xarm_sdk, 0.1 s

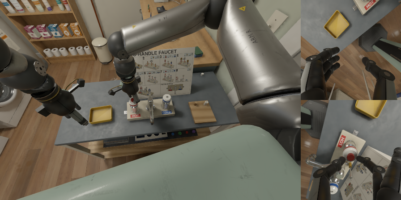R 478 -30 156, 3 0 -100, 94 34 3, 27, tips 0 -23 144, 23 101 130, 0 22 147, -23 100 131. L 383 188 260, 1 0 -100, -81 -59 -1, 58, tips 0 38 145, 23 -37 147, 0 -37 147, -23 -36 146. Base. Head -17 57. Camera 122 -19 672, 52 -16 -84, -29 -96 0
right.set_servo_cartesian([477.6, -29.6, 156.4, 178.3, 0.5, 110.1])
right.set_gripper_position(179)
right.move_thumb(0.0, -22.7, 144.4)
right.move_index(23.0, 101.4, 130.3)
right.move_middle(0.0, 21.6, 146.7)
right.move_ring(-23.0, 100.3, 131.3)
left.set_servo_cartesian([383.4, 187.9, 259.7, -179.5, -0.5, -53.9])
left.set_gripper_position(388)
left.move_thumb(0.0, 38.2, 144.7)
left.move_index(23.0, -36.9, 146.9)
left.move_middle(0.0, -37.0, 146.6)
left.move_ring(-23.0, -36.0, 146.0)
base.move(0.0, 0.0, 0.0)
head.move(-17.0, 57.1)

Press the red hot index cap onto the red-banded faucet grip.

right.set_servo_cartesian([478.5, -29.7, 161.2, 178.3, 0.5, 110.0])
right.set_gripper_position(181)
right.move_thumb(0.0, -23.0, 144.3)
right.move_index(23.0, 102.3, 129.7)
right.move_middle(0.0, 21.1, 146.0)
right.move_ring(-23.0, 103.0, 128.5)
left.set_servo_cartesian([383.3, 187.9, 259.7, -179.5, -0.4, -53.9])
left.move_thumb(0.0, 38.9, 144.6)
left.move_index(23.0, -36.8, 146.9)
left.move_middle(0.0, -36.7, 146.5)
left.move_ring(-23.0, -36.7, 146.0)
base.move(0.0, 0.1, 0.0)
